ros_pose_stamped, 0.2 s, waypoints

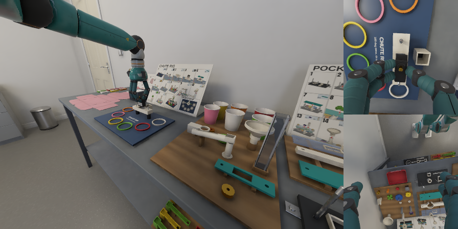R 285 -332 370, 0 0 -100, 0 100 0, 126, tips 0 -75 146, 12 74 147, -12 74 147. L 454 580 106, -2 0 -100, 99 12 -2, 14, tips 0 16 145, 12 -15 146, -12 -15 146. Base. Head 46 24. Camera 173 66 269, 64 66 -41, 72 -70 0
right_pose: {position: {x: 0.2848, y: -0.3317, z: 0.3701}, orientation: {x: 0.000, y: -1.000, z: 0.002, w: 0.001}}
right_gripper: {position: 0.1261}
right_thumb: {thumb_x: 0.0000, thumb_y: -0.0749, thumb_z: 0.1456}
right_index: {index_x: 0.0115, index_y: 0.0737, index_z: 0.1467}
right_middle: {middle_x: -0.0115, middle_y: 0.0737, middle_z: 0.1467}
left_pose: {position: {x: 0.4538, y: 0.5798, z: 0.1057}, orientation: {x: -0.664, y: -0.748, z: 0.006, w: 0.008}}
left_gripper: {position: 0.0138}
left_thumb: {thumb_x: 0.0000, thumb_y: 0.0156, thumb_z: 0.1448}
left_index: {index_x: 0.0115, index_y: -0.0151, index_z: 0.1462}
left_middle: {middle_x: -0.0115, middle_y: -0.0155, middle_z: 0.1459}
base: {forward: 0.0000, left: 0.0000, turn_left: 0.000}
head: {pan: 0.800, tilt: 0.419}

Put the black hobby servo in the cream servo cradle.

right_pose: {position: {x: 0.2846, y: -0.3318, z: 0.3701}, orientation: {x: 0.000, y: -1.000, z: 0.002, w: 0.001}}
right_index: {index_x: 0.0115, index_y: 0.0736, index_z: 0.1468}
right_middle: {middle_x: -0.0115, middle_y: 0.0736, middle_z: 0.1468}
left_pose: {position: {x: 0.4529, y: 0.5774, z: 0.1009}, orientation: {x: -0.655, y: -0.755, z: 0.011, w: 0.013}}
left_gripper: {position: 0.0000}
left_thumb: {thumb_x: 0.0000, thumb_y: -0.0079, thumb_z: 0.1333}
left_index: {index_x: 0.0115, index_y: 0.0048, index_z: 0.1373}
left_middle: {middle_x: -0.0115, middle_y: 0.0033, middle_z: 0.1371}
base: {forward: -0.0002, left: -0.0001, turn_left: 0.000}
